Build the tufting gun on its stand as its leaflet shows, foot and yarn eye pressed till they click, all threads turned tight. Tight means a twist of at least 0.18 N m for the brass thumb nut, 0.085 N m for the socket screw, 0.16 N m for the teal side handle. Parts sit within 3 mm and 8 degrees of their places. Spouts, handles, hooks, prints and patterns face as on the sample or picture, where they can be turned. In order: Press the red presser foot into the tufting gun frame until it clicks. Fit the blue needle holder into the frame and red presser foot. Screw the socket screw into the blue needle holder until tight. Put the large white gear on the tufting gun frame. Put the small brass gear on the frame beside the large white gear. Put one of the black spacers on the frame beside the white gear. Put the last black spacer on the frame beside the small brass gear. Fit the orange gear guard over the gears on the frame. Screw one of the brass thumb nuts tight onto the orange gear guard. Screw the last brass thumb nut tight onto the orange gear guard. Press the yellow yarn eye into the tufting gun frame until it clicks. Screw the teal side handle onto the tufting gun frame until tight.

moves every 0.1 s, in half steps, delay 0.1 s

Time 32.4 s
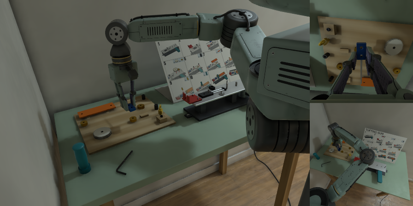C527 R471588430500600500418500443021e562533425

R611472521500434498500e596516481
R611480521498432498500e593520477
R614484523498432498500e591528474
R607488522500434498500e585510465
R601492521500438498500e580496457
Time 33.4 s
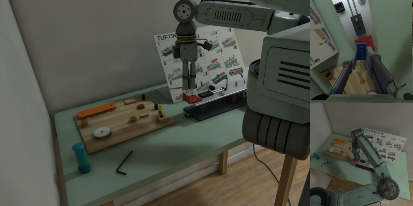C527 R525579441500600500516500401021e607536408

R548510510500470500500e533488466
R534508506500480498500e520492478
R521508504500488498500e512504490
R513508502500492500500e507506495
R506508501
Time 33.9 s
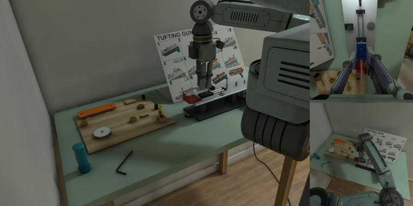C527 R537582443501600500541499409021e615537402

R504506501
hold
R500502500500498500500
hold
hold
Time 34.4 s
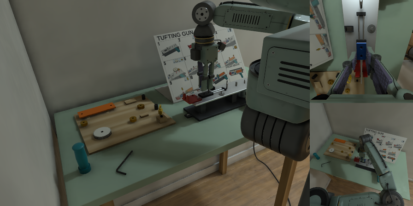C527 R538583443501600500543500410021e616538401

hold
R500502500
R500506500
R500510500
R500510500
R500510500
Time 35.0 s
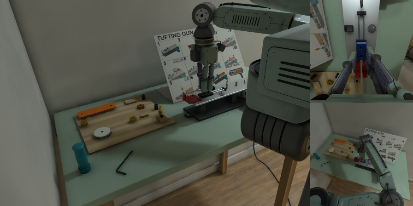C527 R538584443501600500543500410021e616538401

R500510500
R500510500
R500510500
R500510500
R500510500
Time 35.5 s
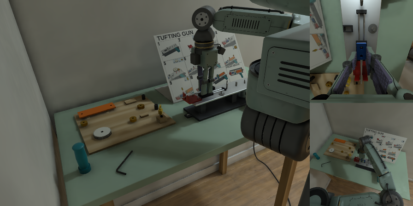C527 R538587443501600500543500410021e616540401

hold
hold
R500502500500502498510
R500502500500502498509
R500502500500500500500
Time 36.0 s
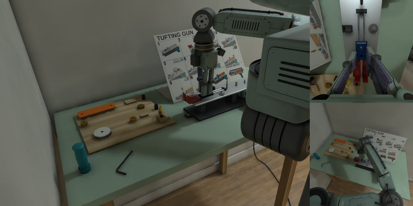C527 R538588443501600500543499410021e616541402

hold
R500496500
R500484500
R497470496e497480496
R488456480e493468495
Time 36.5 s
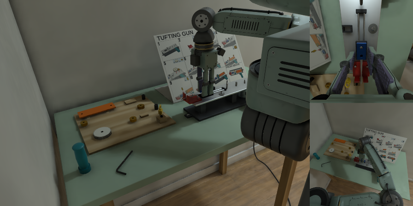C527 R538587443501600500543499410030e616540401

R473452462500500500488e489466498
R451460442e481470507
R431474431e469470518
R414494438e451474533
R403510454e433480546
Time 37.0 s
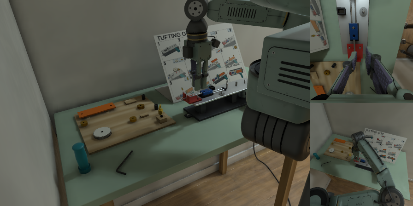C527 R528577432501600500543500410018e612532402

R397526478e422488554
R400540497500500502500e420500553
R408554510e424512550
R426562515e436522542
R449560513e457526530
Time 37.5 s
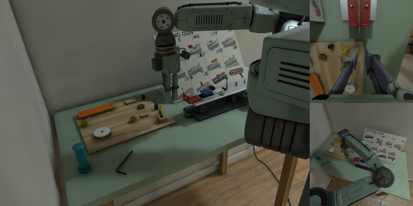C527 R503585427501600500543500410018e592530415

R471552509e477526518
R487538506e492518510
R494526503e499512504
R498518502e502508502
R500512502
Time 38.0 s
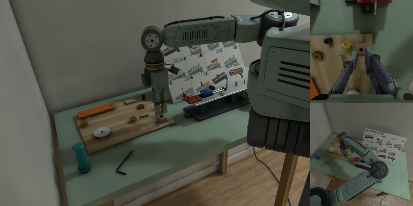C527 R495597428501600500543500410018e585535420

R500506500
hold
hold
hold
R502512500
R502520500500500500482
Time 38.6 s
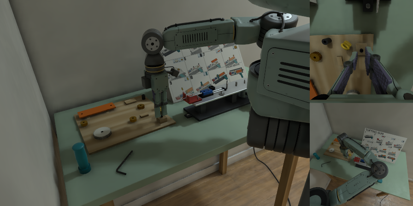C527 R495599429500600500543500410018e585536420

R500518502
hold
R500502500
hold
hold
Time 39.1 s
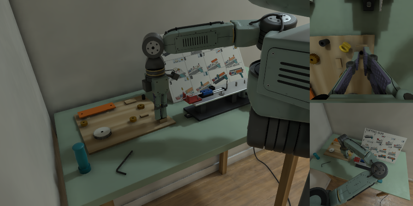C527 R495602429500600500543500410009e585537421

hold
hold
hold
hold
R500484500
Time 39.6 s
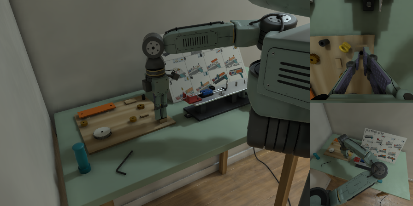C527 R495602429500600500543500410008e585537421

R502464498
R511446496e512472488
R527440491e525468479
R553438480e551472467
R583442473e577480452
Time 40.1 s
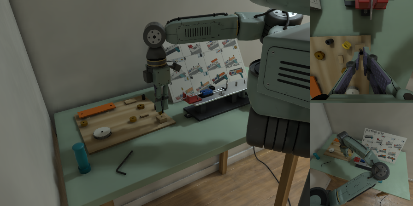C527 R498592428500600501543501410008e588533418

R602452480e591490441
R609462495e592502437
R603474520e578514446
R591482545e559518457
R574490564e538518473
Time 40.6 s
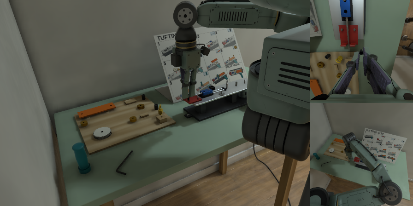C527 R522580426500600501543501410008e610531404

R554496566e516514489
R534502555e506508497
R521504539e498504502
R511506527e500504502
R507506519
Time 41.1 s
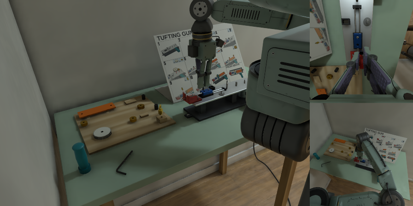C527 R536579440500600500543500410008e615535401

R504506511
R501504506
hold
hold
R500500500
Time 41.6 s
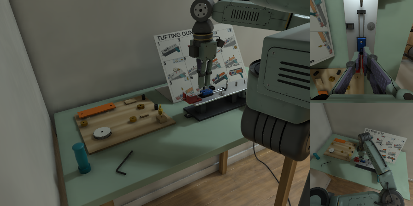C527 R536580443500600500543500410008e615536401

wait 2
R500504500
R500508500
R500510500
R502510500
R502510500
R500510502
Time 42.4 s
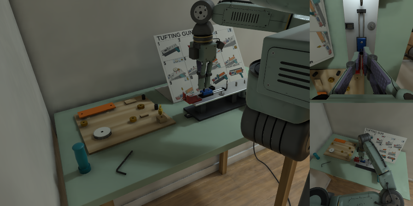C527 R537582443500600500543500410008e615537401

R500510502
R500510500
R500510498
R500508500
R500506500
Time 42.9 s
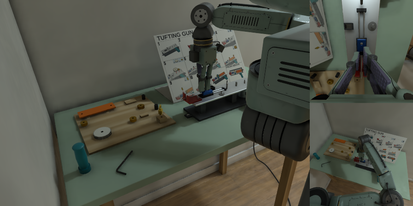C527 R537584443500600500543500410008e616538401

hold
hold
R498504502500522500500e501490496
R498504502500550500500
R499504504500580502500e499476492
R499504506500600502500
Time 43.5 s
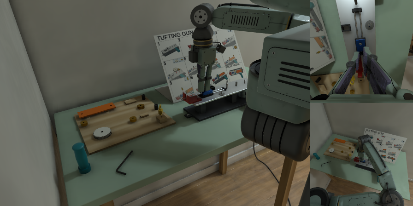C527 R537585443501600500527500404008e615536401

R501504506500610500500e496462487
R501504508500614500500
R503504506500616500500e499492496
R505504505500616500500
R505504505500612500500e504506499
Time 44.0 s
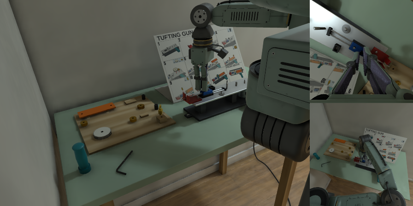C527 R537585444500600500436500423008e614530399

R507502503500614500500
R507502503500614500500e506502497
R506502501500614500500e506502497
R506502499500616500500
R506500499500614500500e505502495
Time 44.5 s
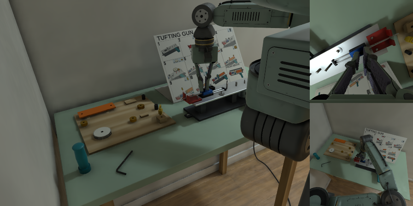C527 R538585445500600500401500514008e615530398

R506500497500614500500
R505500495500612500500e506506497
R503500495502612500500
R503500495500608500500
R501500496500590500500
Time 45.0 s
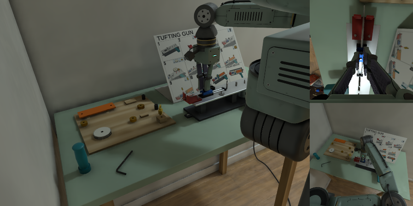C527 R540585444500600500461500592008e616529396

R501500496500566500510
R502498498500538500509
R500498500500518500500e500506502
hold
R498500500500502500500
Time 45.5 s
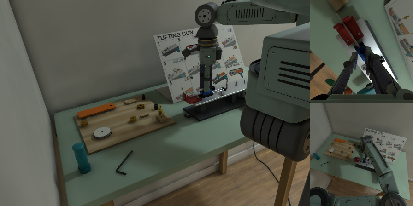C527 R540584443500600500513500599018e616525394

hold
hold
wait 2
R500502500500476500500
R500504502500450500500
R501504504500422500500
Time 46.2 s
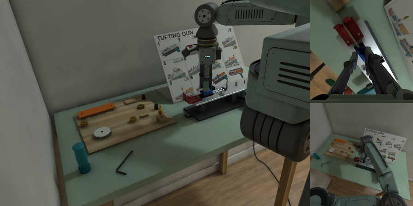C527 R540585443500600500508500600018e616527395

R499500506500402500500e501536518
R497500507500392500500
R497500507500390498500e497534519
R495500505500388500500
R494500503500390500500e497530515
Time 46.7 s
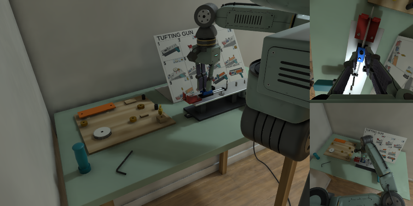C527 R539585444500600500429500571018e617536399

R494502501500390500500e495506507
R494500501502388500500e494494503
R494498501502388500500
R494500499500388500500e497502505
R493502497500388500500e496492501
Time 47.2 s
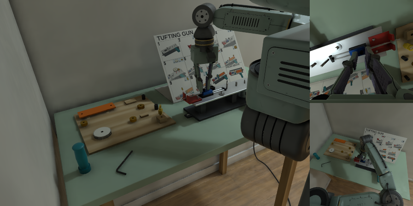C527 R538585445500600500402500478018e616540402

R495500495500388500500e496500503
R497500494500386500500e498498500
R497500496500390500500e498496500
R497500494500388500500e502502500
R499500494500390500500e503494495
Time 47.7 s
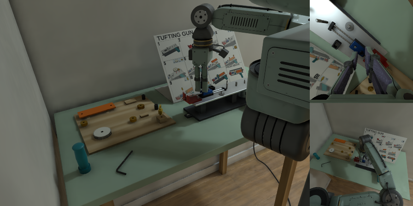C527 R537585444500600500467500405018e615540402

R501500494500390500500e504502497
R503498493500390500500e502500498
R503500493500386500500e503498495
R505500495500388500500e504504497
R505500495500388500500e505500495
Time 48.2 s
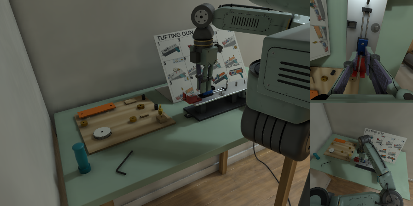C527 R537585442500600500562500422018e616539401

R506500497500388500500e505500495
R506500499500388500500e504504497
R506500499500390500500e503498495
R506500501500390500500e504504497
R506500501500394500500
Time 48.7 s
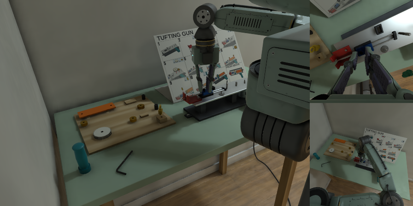C527 R538585442500600500599500512018e617540400

R505502503500412500500e501530508
R503502504500434500482
R500502502500460500500
R500500500500480500500e500500500
R500500500
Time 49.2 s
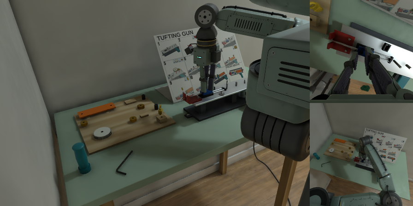C527 R539585442500600500568500573014e617546402

hold
hold
hold
hold
R500500500500522500500
